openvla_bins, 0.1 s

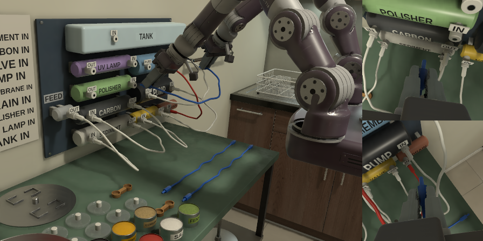R 90 -209 1320, -39 54 75, 83 -15 54, 12. L -107 -124 1157, -68 61 39, 42 -11 90, 12. Base. Camera 1398, 6 -95 -32

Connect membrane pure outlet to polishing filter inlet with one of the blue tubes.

121 122 128 129 121 126 0 125 124 131 128 134 130 0 128 128 128
